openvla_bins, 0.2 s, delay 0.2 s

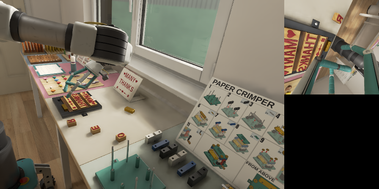R -335 3 850, -65 76 -2, -58 -52 -63, 77, tips 0 53 154, 35 21 199, -35 20 199. Base. Camera 495, 9 -89 -44

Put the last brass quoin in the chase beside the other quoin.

153 129 133 123 194 126 112 128 128 128 128 128 128 128 128 128 128 128 128
